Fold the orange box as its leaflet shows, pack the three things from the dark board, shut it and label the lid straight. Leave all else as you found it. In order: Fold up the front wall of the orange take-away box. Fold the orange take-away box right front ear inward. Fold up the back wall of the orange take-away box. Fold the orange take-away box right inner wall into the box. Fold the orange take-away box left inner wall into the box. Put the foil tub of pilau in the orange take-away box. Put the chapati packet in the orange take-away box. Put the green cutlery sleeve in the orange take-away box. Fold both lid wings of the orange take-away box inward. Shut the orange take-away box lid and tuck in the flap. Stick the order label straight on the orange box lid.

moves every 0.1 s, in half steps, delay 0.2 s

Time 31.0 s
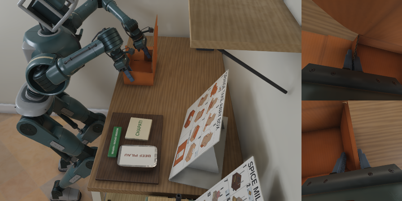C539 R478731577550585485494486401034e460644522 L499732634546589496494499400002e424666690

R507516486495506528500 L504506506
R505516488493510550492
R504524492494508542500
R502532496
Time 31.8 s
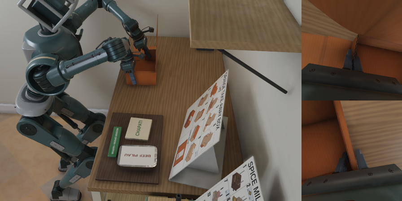C539 R480736575527595484494485401024e464651515 L500732634546589498496500400002e424666690

R502508502512502497500e499496484
R502498506526502493490e498492458
R502496504520500495482
hold
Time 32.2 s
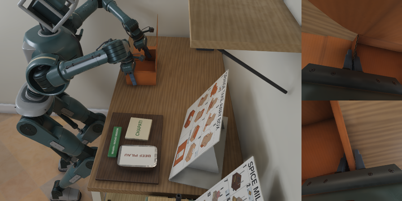C539 R480736576528596495493497400014e464651510 L500732634547588498495500400002e424666690

hold
R504498500500502498500
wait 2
R500476500499500474523
R496456500494496454521
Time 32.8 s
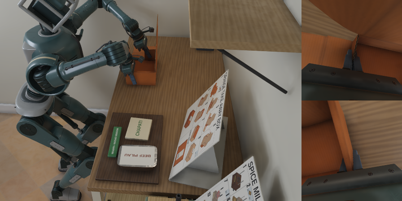C539 R480736576528596498494500400009e464651508 L500732634547588498495500400002e424666690

R496472498480494463500
R502506492465498484500
R514516493474502497500
R520506497490500499486
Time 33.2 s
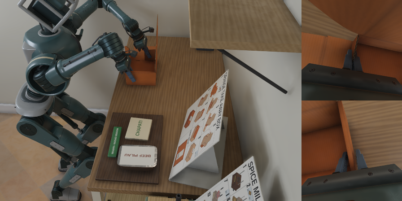C539 R479731576548588493497494400029e461644515 L499732634546589497495500400002e424666690

R516504497
hold
hold
R504504500500502504500
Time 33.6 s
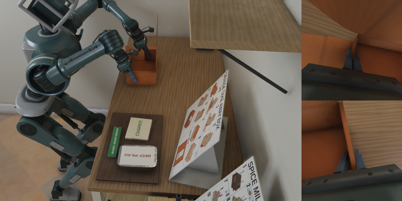C539 R482732575550585484497483401019e460645520 L500732635546589498496500400002e424666690

R504504500501506526500
R502504500499510548500
R502514502500508538509
R502528504499504518500e510522505
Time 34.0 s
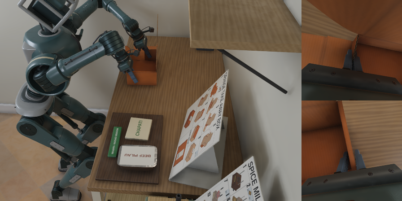C539 R482733574539591483496483401020e462648516 L500732635546589498496500400002e424666690

R502534504e505516514
R502534506500500502490
R500528504500500500492
R500520504
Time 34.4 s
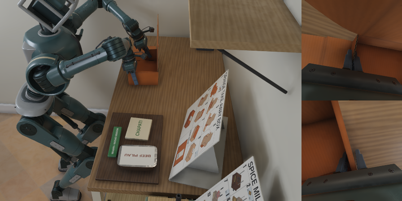C539 R482737574527595483496483401022e464651516 L500732635547588499497500400002e424666690

hold
R500518504498502500500
R500506506514502499500
R499494510528500495490
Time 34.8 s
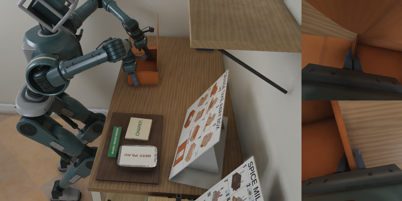C539 R482737574527595485497485401020e464651515 L500732635547588499497500400002e424666690

R500492508522500495491
R502494504510500497494
R504496502502500498495
R504496502500500498495
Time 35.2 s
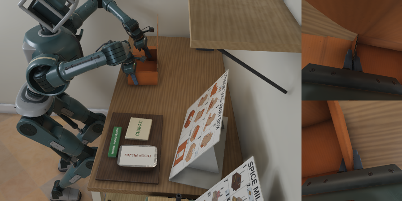C539 R482736575529596499497500400010e464651508 L500732635547588498496500400002e424666690

R504498502500502498495
hold
hold
L498506498502502504518
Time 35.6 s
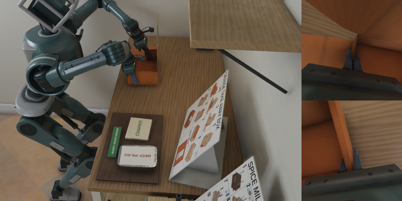C539 R482736575529596498497499400009e464650508 L500732635547588498496500400002e424666690

hold
hold
hold
hold
R500498502502500500500
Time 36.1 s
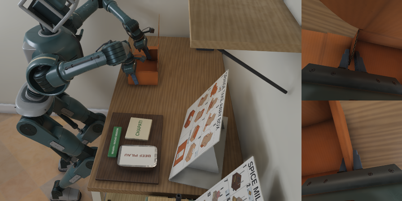C539 R482736576529596498496499400009e464650508 L500733634545589498495500400020e425666689

L488476501
R500500500 L466434502
L440414503500498504480
L420422504499498514500e451480517
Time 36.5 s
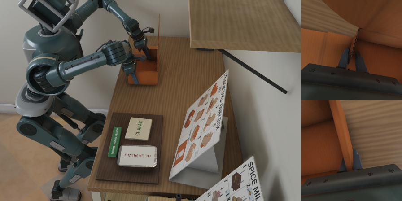C539 R482736576529596499496500400009e464650508 L498729635545589498495500400020e422665691

L400448507501498526500e455484514
L383470508502496536500e459492514
L377494510502496542500e465502512
L381514510502496542500
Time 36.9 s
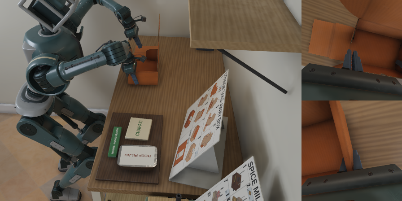C539 R482736576529596499496500400009e464651508 L479714636534594499497500400000e411662694

L409546507500496532500
L456586504
L493600512
L513584527500500494500
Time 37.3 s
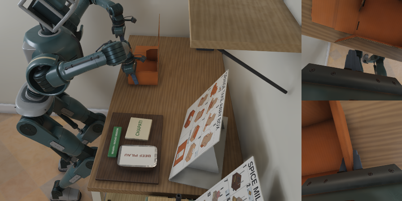C539 R482736576529596499496500400009e464650508 L458720637510599500499500400000e407667697

L528554540499500486500
L546524546497500486500
L562504537492500492500
L571494518486500501500e524484493
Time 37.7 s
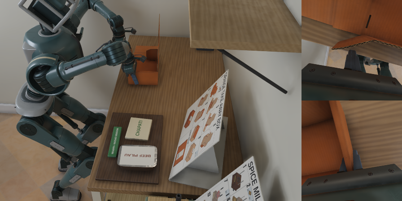C539 R482736576529596499496500400009e464650508 L461735642514599500499500400000e404672698

L570490494481500511500e555472483
L567486473483502517500e576466472
L555492453487504521500e586466462
L539500438493502522500
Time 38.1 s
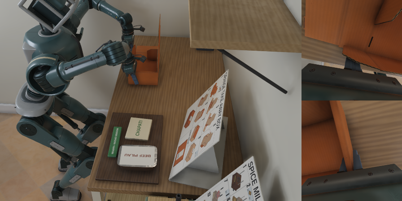C539 R482736576529596499495500400009e464650508 L477734646512599488500488401000e413669695

L518506431501502518500
L498512428509502515500
L475514433515502511500
L455512444520500507500
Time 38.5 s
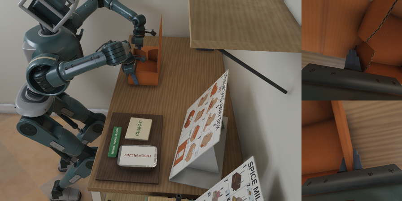C539 R482736576529596498496500400009e464650508 L483735633496599485500485401000e430664686

L456508462518500503500e523480475
L477504483e511484485
L509502513494500500500
L544498546480500497500
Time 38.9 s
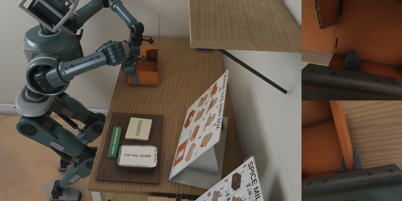C539 R482736576529596499498500400009e464651508 L476737622492600498499498400000e436660680

L556492575477498489500
L539482594483498481500
L517470605491494478500
L498464608497490476500e403522551
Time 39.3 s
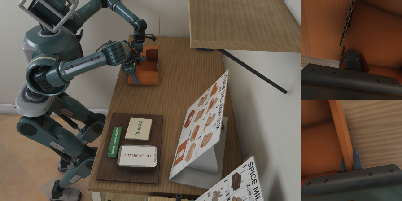C539 R482736576529596499496500400009e464651508 L484736633497599486500486401000e426665689

L488464608499486476500e396522545
L482466607497486478500
L482474607497486480500
L484486609495488482500
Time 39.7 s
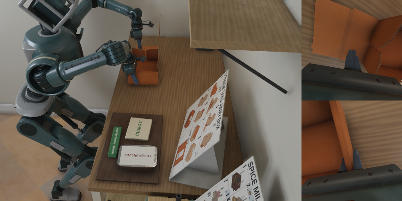C539 R482736576529596499496500400009e464650508 L484728656516597483505482402000e404671698

L491506600495492486500
L494536582495496490500
L497542554496498494500
L499524524
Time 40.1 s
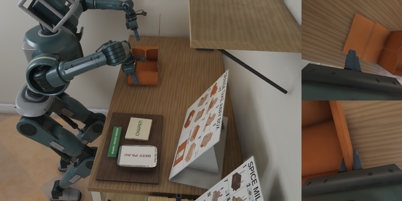C539 R482736576529596499496500400009e464651508 L481726676528594481509478403000e391679701

hold
hold
hold
hold
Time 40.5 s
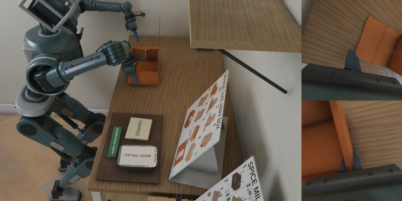C539 R482736576529596499496500400009e464650508 L480732683531593480510476403000e388681701

R500500500510500499500 L516502499500504500500
R500498498520500499500 L528504497500506498500
R500500498522500499500 L522506491
R500500500520500499500 L507506484500502500500
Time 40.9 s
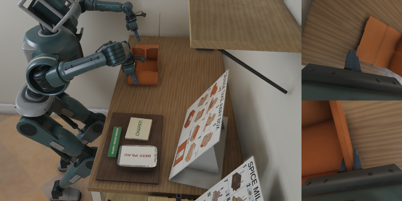C539 R482736575529595505496507400009e464651504 L483732683531593479507476403000e391679701

R500500500 L497504472
L498496462
R500500500492500500500 L500478466
R500498506484500501500 L500464470500500500515
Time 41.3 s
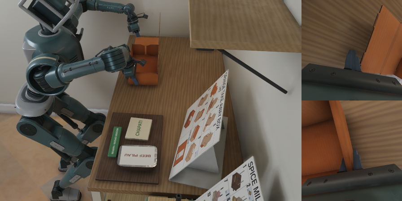C539 R482736575530595513496514401009e464652499 L484733678531593479507476403000e393679700

R499496510482500501500 L501454472
R500496508486500499500 L505452472496502500533
R500496506492498500500 L512452467482512501500
R500498504 L516454459468520500529
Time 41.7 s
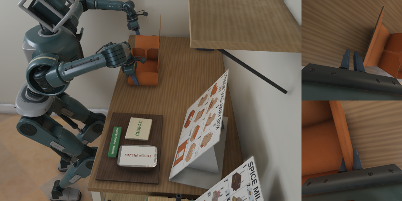C539 R482736575529596500495501400009e464651507 L485724672531593478506475403021e394677700

L521462449462516500500e522482495
L523470441462506500523e524484495
L526482433460500500500e524490495
L526496427460500502509
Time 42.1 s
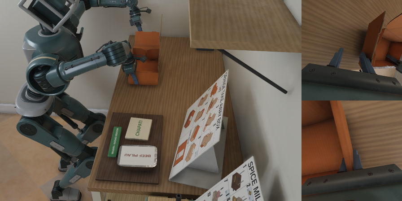C539 R482736576529596499496500400009e464651508 L489716662527583452497451413057e399674699

L518504423466500502500
L510510420474500501497
L504512426486500499500
L499512436498500500490
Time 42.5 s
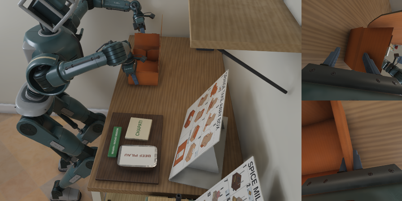C539 R482736576529596498496499400009e464651508 L493716645527569433497431428066e405674698

L497512442514500499500e518482493
L497520446528500499496
L496526462550500499500
L497534484566500497495e547460476
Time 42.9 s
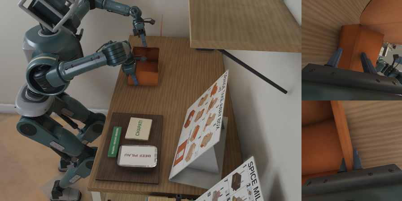C539 R482736575529596498496499400009e464651508 L493719633527574438497437423051e409671697

L500538498570500498500e556458469
L502546502564500497493
L502548508556498497500
L501550512546498498490e550490471
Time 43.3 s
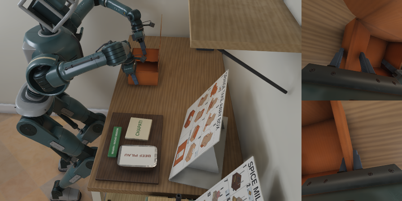C539 R482736575529596498496499400009e464651508 L492725631528592474496474404044e417664693

L503540528538500494483e529506485
L500530538531500490490
L500530536526498491490
L500540534526496497500e520512491
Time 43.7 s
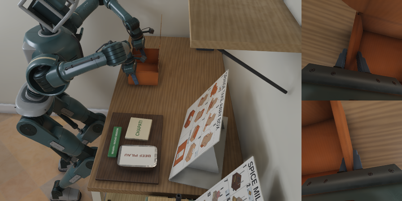C539 R482736576529596499496500400009e464651509 L493731633534594503495506400030e427660687

L500548530522496501500e522520491
L500554530516496503490e516524497
L500554530514496505490
L498550530514496505490
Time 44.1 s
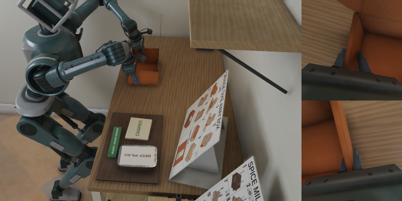C539 R482736576529596499496500400009e464651509 L493732634537592509495511401035e428662687

L498548530516496505490
L498546532516494507490
hold
hold
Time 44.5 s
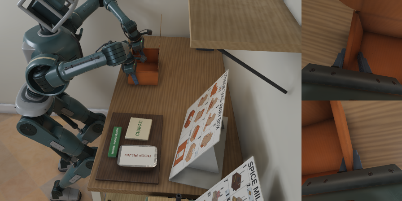C539 R482736576529596499496500400009e464651509 L493733633538592508495511401035e428663687

hold
hold
L500544538503494510507
L502544546495494512490
L501544548510494509486
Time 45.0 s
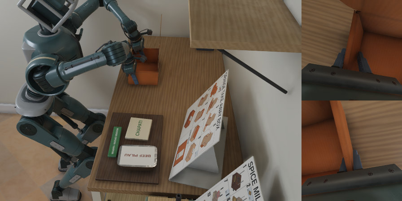C539 R482736576529596499496500400009e464651509 L493733634537593507495510401035e428663687

L501544548530494506482
L501554550538494504500
L499562548536494504500
L500562540528496503500
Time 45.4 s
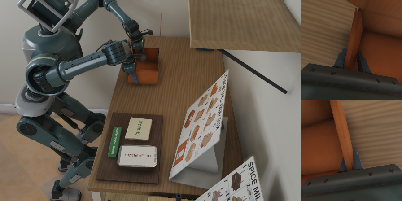C539 R482736577529596499496500400009e464651510 L493736637534594510496512401027e428664687

L498570538522494505490
R504502502 L504504502500500500490
hold
R502502500 L508502500502504496490
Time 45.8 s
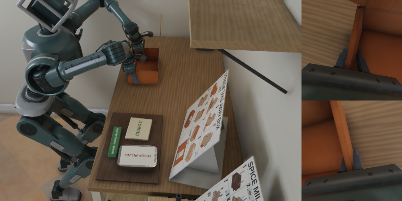C539 R482736578529596499497500400009e464651510 L493736637532594513496515401026e429664686

L502504502508502496490
L502504504508500496490
L500506502506500496490
hold
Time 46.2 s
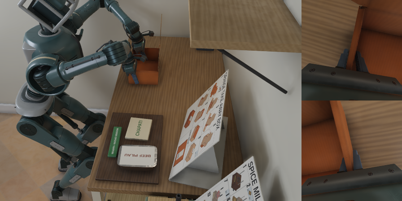C539 R483736577529596499496500400009e464651510 L493736637533594511495513401022e428664687

L500506500
L500506502508502496497
L502508506510502495500
L503512510514500493500
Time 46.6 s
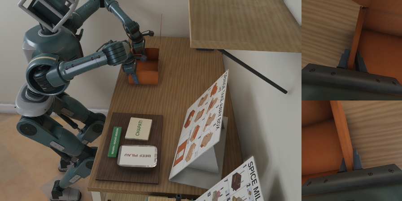C539 R483736577529596498496500400009e464651510 L493736637533594511495514401020e428664687

L503520512514498495507
L503526512510498495490
L501528512
hold
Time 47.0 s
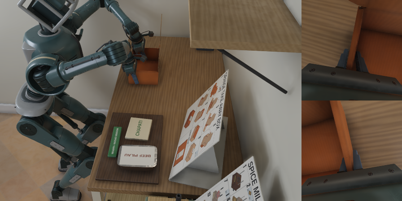C539 R483736577529596499496500400009e465652510 L494736637535593514493517402023e429664686

hold
L501528510
hold
hold
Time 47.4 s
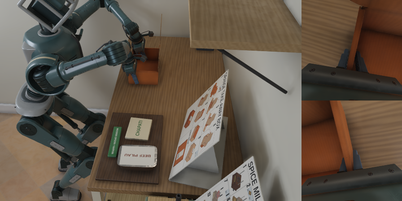C539 R483736577529596499496500400009e465652510 L494736638535593514494517402021e429664686

L501532510508498496507
L501538510
L502536508
L502534508506498498490
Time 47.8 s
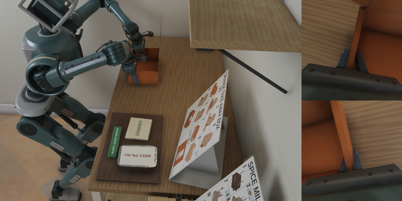C539 R483736577529596499496500400009e465652510 L494736638535592515495518402022e429664686

hold
hold
hold
L501532512
L501528514
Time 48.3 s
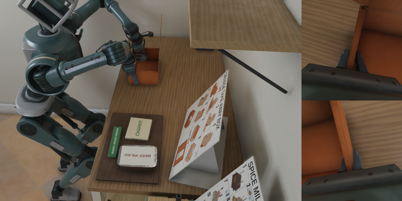C539 R483736577529596499496500400009e465652510 L494736638535593514495517402021e429664686

L501524514510500497500
L501520514
L501518514
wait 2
L501518518512500497500
L503518520514500497500
L503518522516500497500
L503518524518500497500
hold
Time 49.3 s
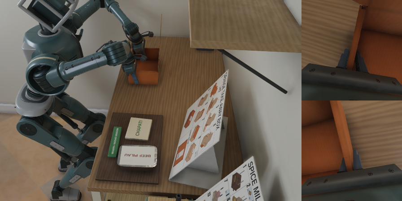C539 R483736577529596499496500400009e465652510 L494736638535592515494518402022e429664686

hold
L501508512504496498510
L500500504492496498504
L500494496482500499500
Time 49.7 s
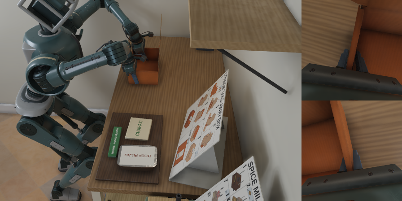C539 R483736578529596499496500400009e465652510 L494736638535593515494518402023e429664686

L500490492476502499500e471502519
L502490496484500497500e479500513
hold
hold
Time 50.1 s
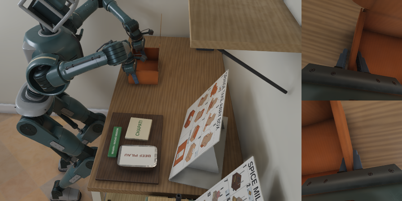C539 R483736578529596499497500400009e465651510 L493734637535594501495503400026e424665690

L500502502500500500500
hold
L500502500500500502490
L500508500498498508500
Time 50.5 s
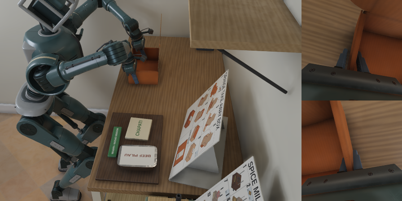C539 R483736578529596499497500400009e465651510 L493734637535594501495503400026e424665690

L498512502495498512500
L498510502495498510500
hold
hold
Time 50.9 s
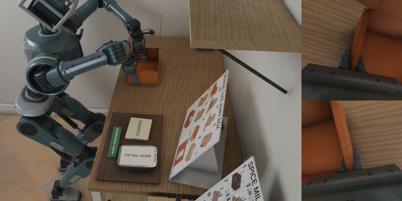C539 R483736578529596499497500400009e465651510 L493736637529596499496500400016e425666689

L500500500500500500484
hold
hold
hold
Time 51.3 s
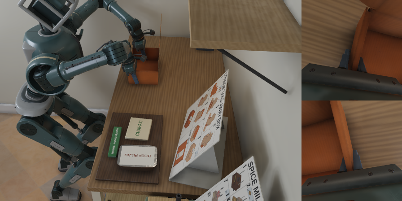C539 R483736578529596499497500400009e465651510 L493736637529596499496500400009e425666689

hold
hold
R512492507500500494515 L500494502500500494515
R517480513499500490531 L498480502501500488531
R501448512 L486450499
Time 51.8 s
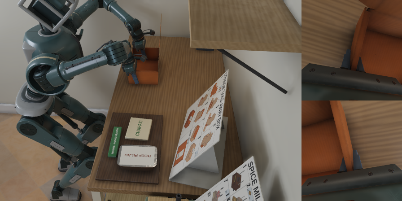C539 R483736578530595499497500400011e464651510 L493736637530595499496500400009e424666690

R478420507 L472422501
R468408502500500498500 L466408500
R468414500 L468414502
R480446501 L480448501e480484505
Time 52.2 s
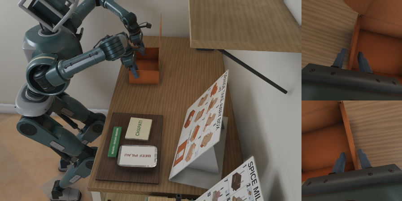C539 R482724580533594498497500400040e462646510 L489724637534594499496500400040e420664692

R492482500
hold
L502502500
R500500492500500500530 L502498502496496500510
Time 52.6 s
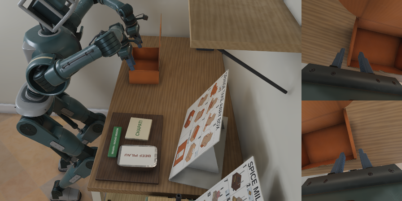C539 R478714580534594498496499400040e459640508 L486714637534594499496500400040e415661693

R495492452e490486453 L513484515478476501500
R489484409502500502540e479482407 L525468529460456502500
R492484385504500504540 L530458536452448501500
R498492382504500506540 L530458538450446501500
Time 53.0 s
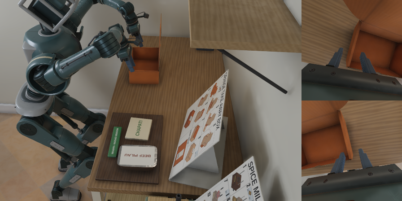C539 R477713573534594498497500400040e458639504 L488712640534594493508489401050e414662694

R506496382503500510540 L532460538448446501500
R508500382505498512540e452534375 L532458540448446499500
R510502382505498512540e442538381 L534456538450446499500
R510500384505500510540e436544390 L534456540450446501500
